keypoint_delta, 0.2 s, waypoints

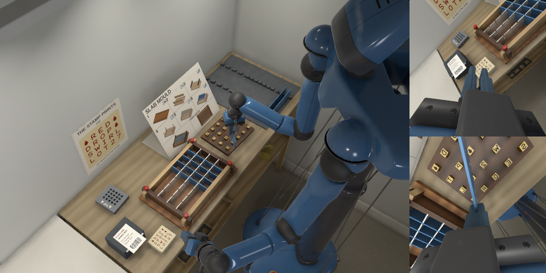R 152 1439 1165, -3 100 4, 98 2 21, 3. L -46 1328 584, -48 57 67, 83 55 12, 10. Base. Camera 1580, 1 79 62, 100 -2 0

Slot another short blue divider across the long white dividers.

R467500457505501497495501500 L500500500 B500500500
